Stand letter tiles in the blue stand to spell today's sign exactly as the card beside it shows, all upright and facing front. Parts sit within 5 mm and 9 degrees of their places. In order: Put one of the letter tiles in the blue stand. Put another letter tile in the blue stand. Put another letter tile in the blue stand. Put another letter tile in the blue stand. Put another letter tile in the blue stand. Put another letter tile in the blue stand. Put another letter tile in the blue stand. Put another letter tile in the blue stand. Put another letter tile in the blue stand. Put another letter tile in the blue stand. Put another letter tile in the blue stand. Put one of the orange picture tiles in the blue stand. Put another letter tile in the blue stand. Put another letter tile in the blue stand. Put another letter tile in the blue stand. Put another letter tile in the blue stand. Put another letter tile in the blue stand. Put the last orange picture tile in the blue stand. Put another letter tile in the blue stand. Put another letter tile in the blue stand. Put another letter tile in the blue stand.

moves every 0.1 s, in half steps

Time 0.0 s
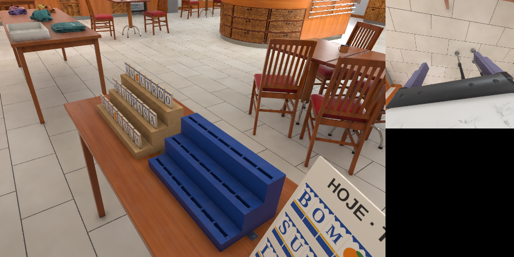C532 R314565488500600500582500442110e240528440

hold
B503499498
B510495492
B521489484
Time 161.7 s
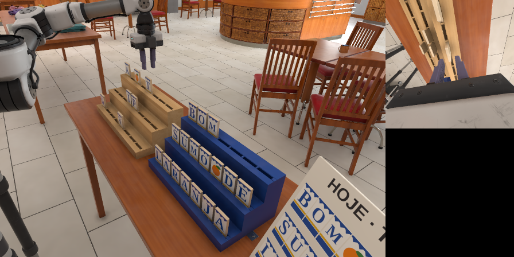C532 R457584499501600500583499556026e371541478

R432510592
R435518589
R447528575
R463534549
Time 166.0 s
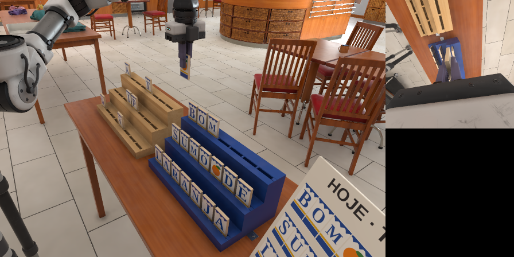C532 R496565445500600501583500555007e411522471

R569488406e587492467
R568490408e587492463
R566492407e593514465
R566496407e592520461
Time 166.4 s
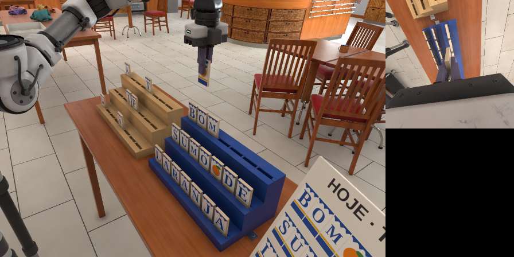C532 R510562426499600501583500556007e430522463

R568508408
R563524414
R548556434
R529586460
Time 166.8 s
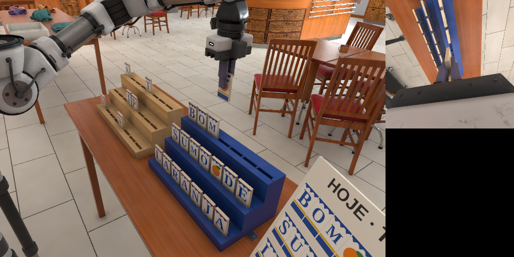C532 R522567408499600501583500556007e446525454

R514606484
R504604495
R500584500
R498558499
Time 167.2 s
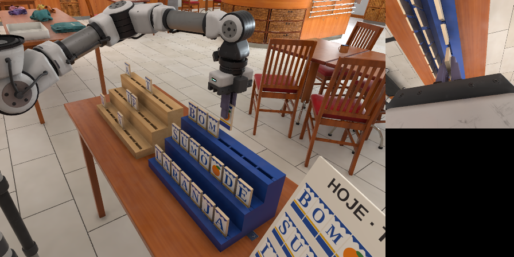C532 R523588406500600501583500556007e448534456

R500530500
R500510500
hold
hold
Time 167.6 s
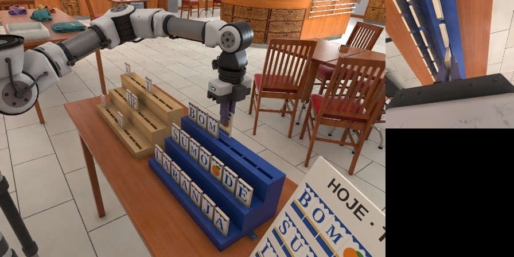C532 R523591406500600501583500556007e448536457

R499526502
R499552502
R499556502
R500538500498500499500
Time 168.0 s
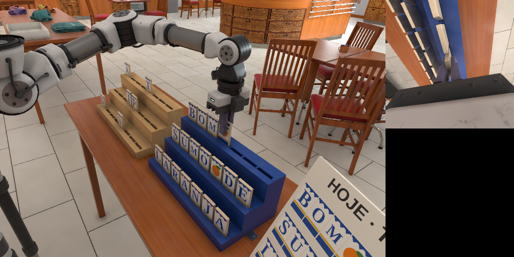C532 R523600406500600501583500556007e449539458

R500524500
R500516500
R500510500
R500504500
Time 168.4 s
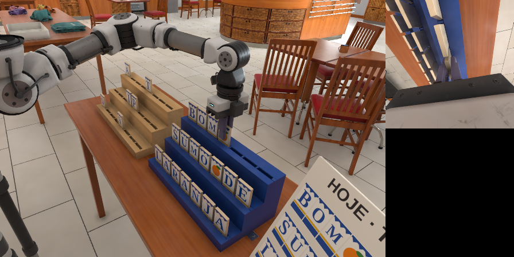C532 R523603406500600500583500556007e449541458

hold
hold
R500502500500500500519
hold
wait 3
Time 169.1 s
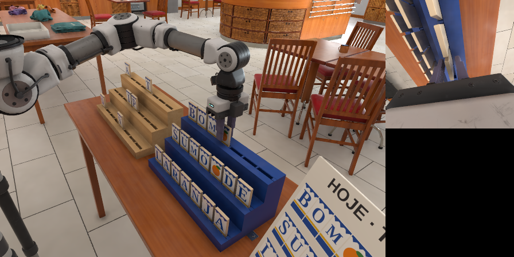C532 R523603406500600500583500556026e449541458

hold
R500484500
R500458500
R495428506
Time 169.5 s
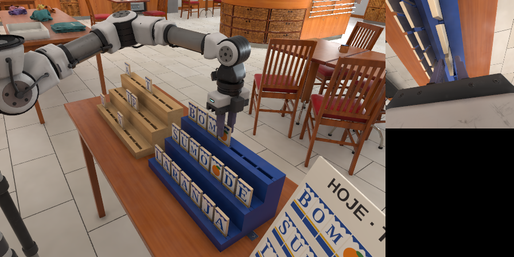C532 R523598406500600500583500556026e449540458

R484408517
R462416535
R437446557
R420480576
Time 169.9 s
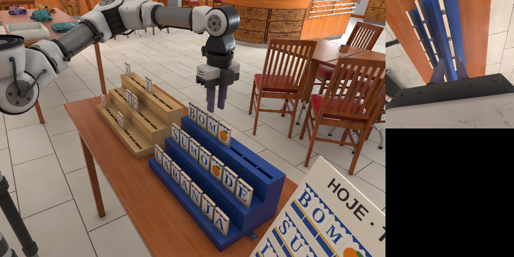C532 R514584415501600500583499556026e440532462

R412502583
R412512583
R413518581
R413518581
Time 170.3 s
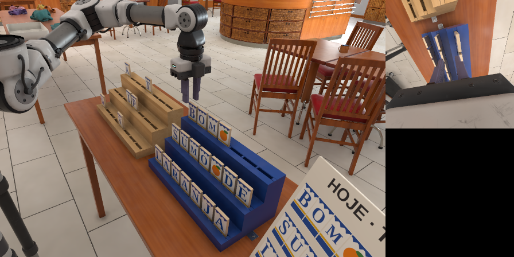C532 R497586432501600500583499556026e419533473

R410520582
R410518582
R413518581
R415518582
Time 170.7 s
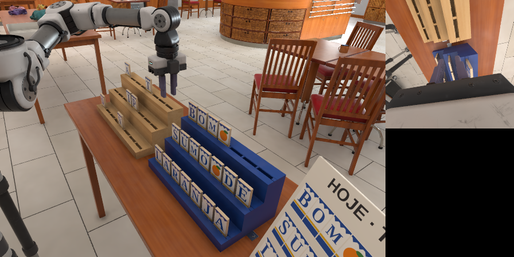C532 R479590449501600500583499556026e396537479

R413518581
R413518581
R413518581
R413518581
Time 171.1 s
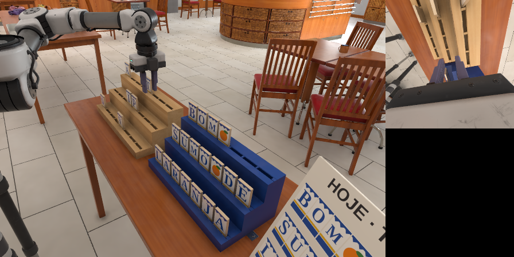C532 R461593465500600500583500556026e374542478

R413518581
R412518583
R410518582
R413518581
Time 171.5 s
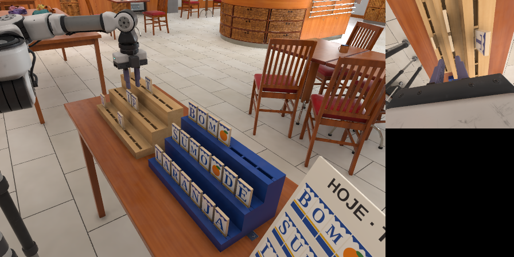C532 R443597482500600500583500556026e355547473

R413518581
R413518581
R413518581
R413518581
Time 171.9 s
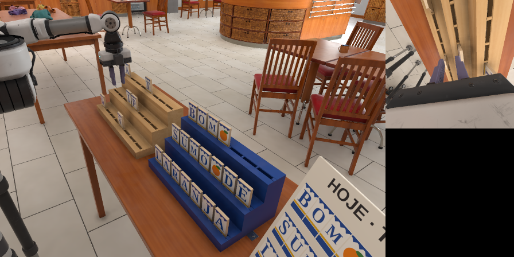C532 R426601499500600500583500556026e343550467

R413518581
R414524579
R414532578
R424550571
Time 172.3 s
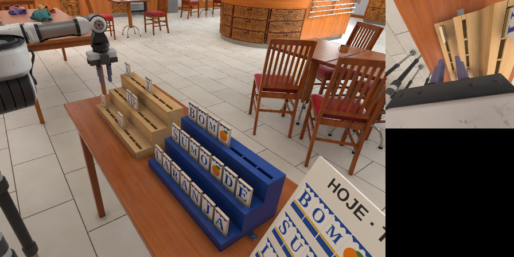C532 R408606515500600500583500556026e336554463

R439568558e486544492
R461578537
R481568518
R496546505
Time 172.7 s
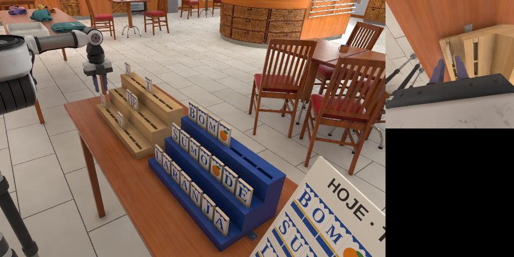C532 R401620522500600500583500556026e334562461

R501522498
hold
hold
hold
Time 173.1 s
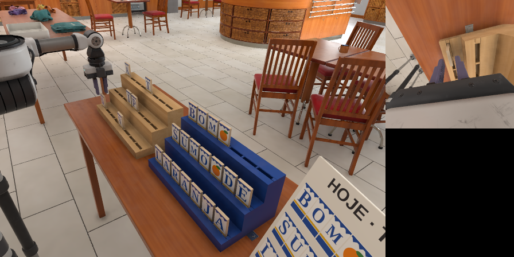C532 R402622522500600500583500556026e334563461

R499524502
R499548502
R499560502
R502550501501500498474
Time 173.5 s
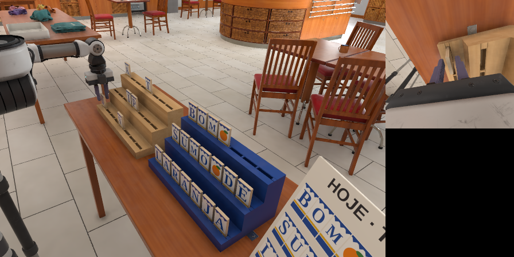C532 R402631522500600500583500556026e334567461

R500532500
R500514500
R500504500
hold
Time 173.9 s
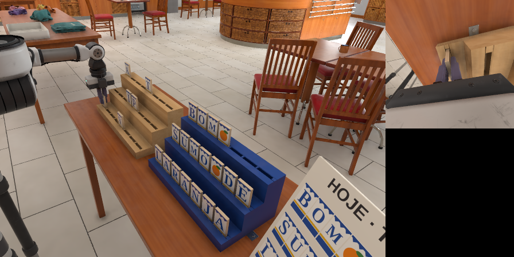C532 R402634522501600501583499556007e334569461

hold
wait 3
R500474500
R500444500
R500410500
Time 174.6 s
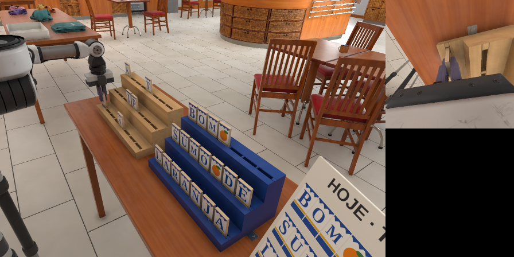C532 R402629522501600501583499556007e334566461

R501394498
R507384494
R517388486
R538406465
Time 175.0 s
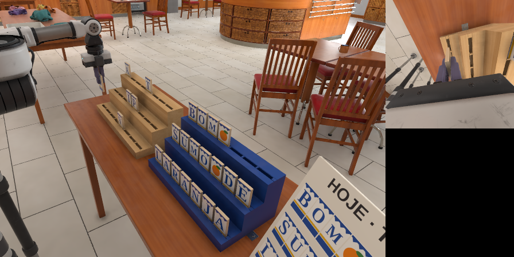C532 R403607521501600501583499556007e334555461

R559426443e517468510
R573448430
R580462424
R582470421
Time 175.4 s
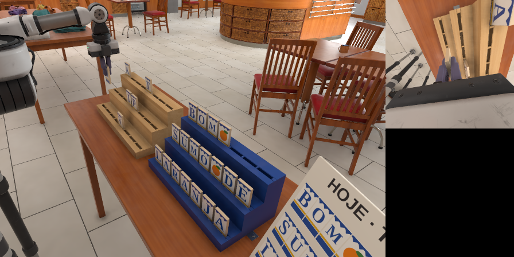C532 R417595508500600501583499556007e338549463

R582472421
R582476421
R584476422
R585476420
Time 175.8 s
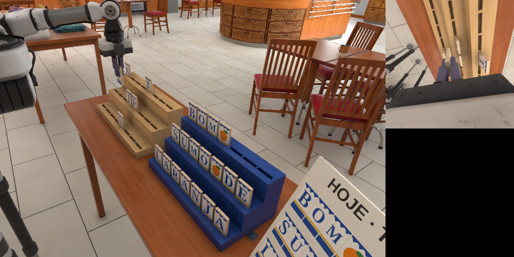C532 R433589491500600501583499556007e346544468

R585474420
R583474419
R582476421
R583476419
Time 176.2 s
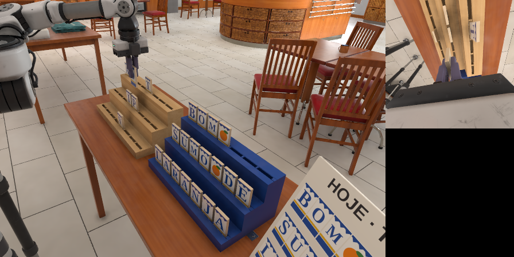C532 R450584475500600501583499556007e360538473

R585476420
R585474420
R582474421
R582476421
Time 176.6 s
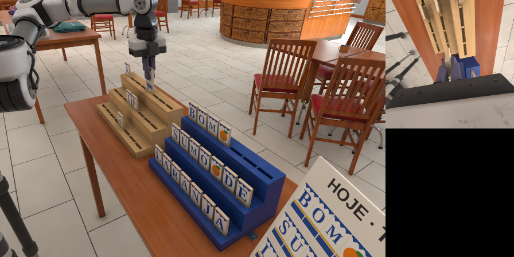C532 R467579458500600501583499556007e378532476

R582476421497502501500
R582476421
R583474419
R583474419e609498488
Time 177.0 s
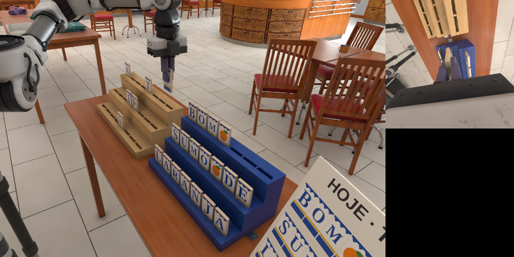C532 R483574442499600500584501555007e399526474

R583476419e611506482
R584478422e607498472
R584476422
R583474419
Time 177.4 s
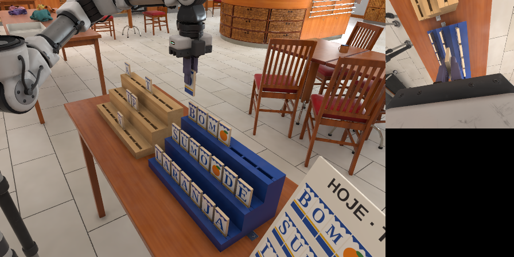C532 R500569426499600499584501555007e421525469

R582476421
R582476421
R582480421
R583490419
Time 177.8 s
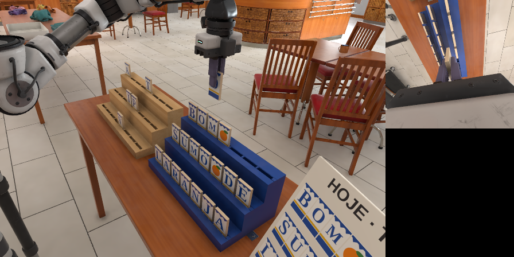C532 R517565409499600500584501555007e441522456

R581508423
R565544439
R544580461
R521604483
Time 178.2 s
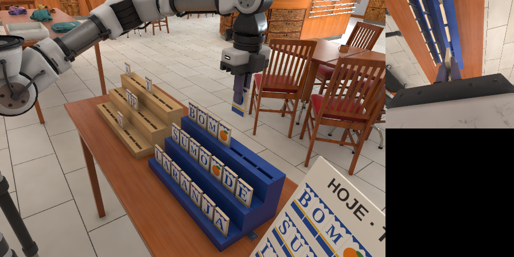C532 R530572396500600500584500555007e455526445

R506606496
R499588502
R499562502
R499532502
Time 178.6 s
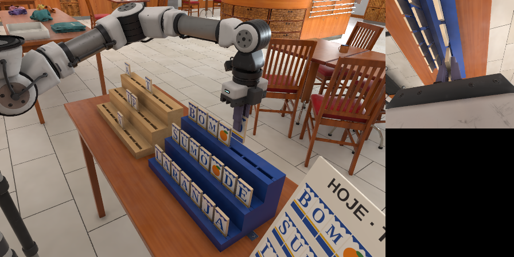C532 R531590395500600499584500555007e456534448

hold
R500500500
hold
hold
R500526500500498500500
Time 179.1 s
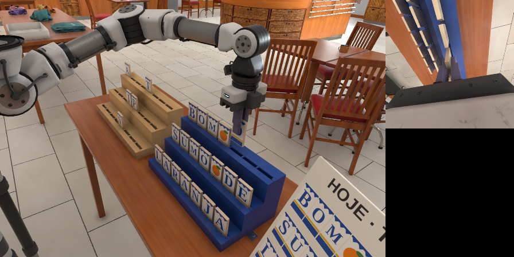C532 R531591395500600499584500555007e456535448

R500550500
R500554500
R502538501
R500524500501500498500
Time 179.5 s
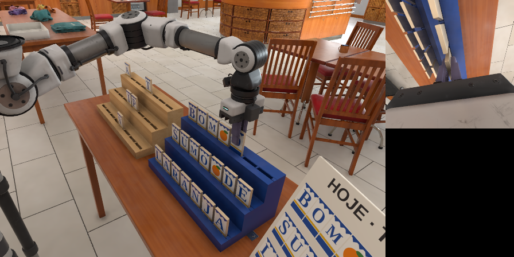C532 R531600395500600499583500556007e457539449

R498518499
hold
R502504501
hold
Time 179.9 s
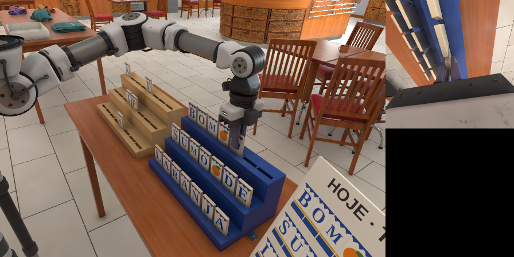C532 R531603395501600500583500556007e457540449

hold
hold
R500502500500500500519
hold
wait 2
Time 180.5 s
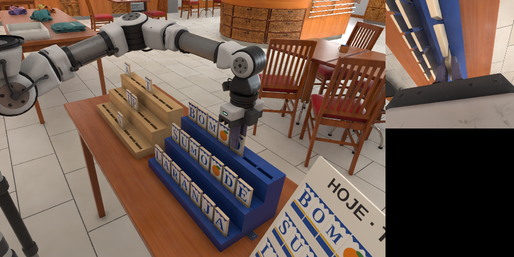C532 R531603395500600500583500556017e457540449

hold
hold
R500484500
R500456500
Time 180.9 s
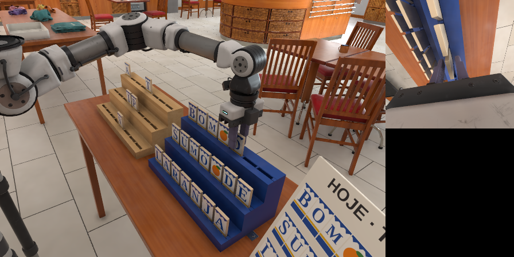C532 R531601395500600500583500556026e457540449

R495428506
R484408517
R465416539
R441442563
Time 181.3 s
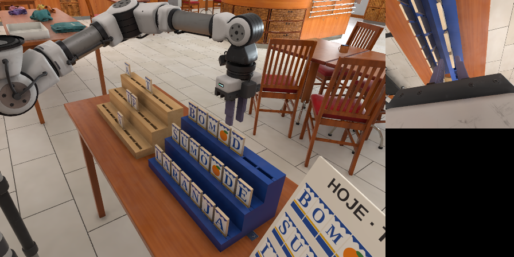C532 R526585401501600500583499556026e453532451

R424476582
R418498588
R418510588
R418514588
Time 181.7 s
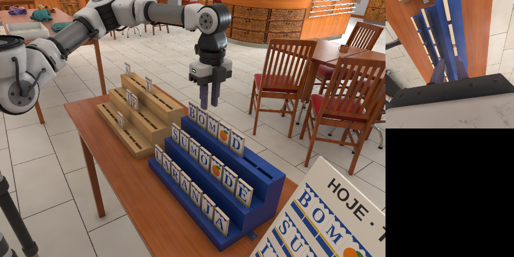C532 R510584418501600500583499556026e434530464

R418516588
R418516588
R418516590
R418516590
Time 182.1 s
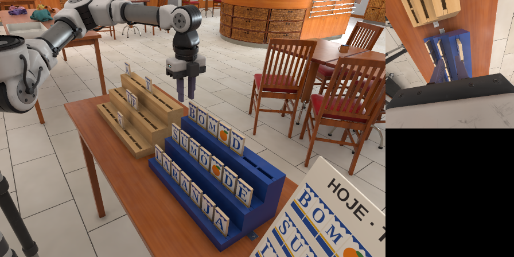C532 R493587437501600500583499556026e413532474

R418514588
R417514587
R417514587
R418516588
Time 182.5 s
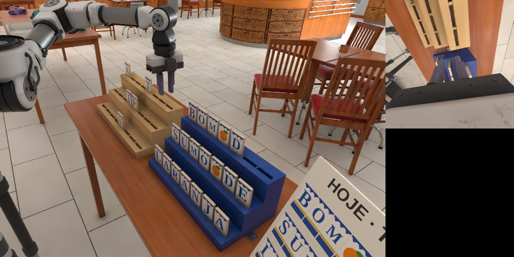C532 R477590455501600500583499556026e391536478

R418516588
R418516588
R418514588
R418514588
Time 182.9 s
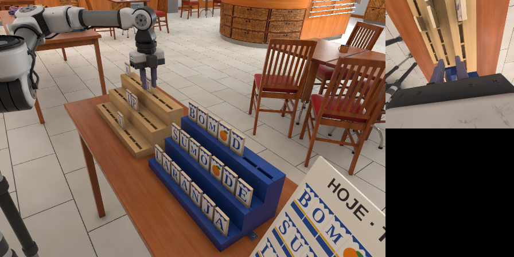C532 R460593473501600500583500556026e371540477

R418516588
R419520586
R420526585
R424538580
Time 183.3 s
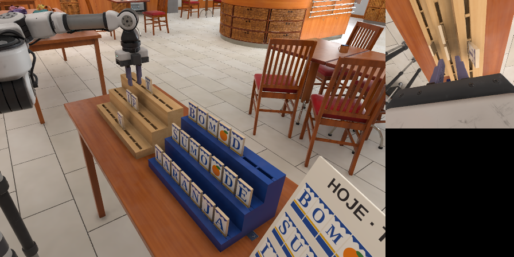C532 R444598490501600500583500556026e356545473

R440544565
R462548540
R483536519
R495520506
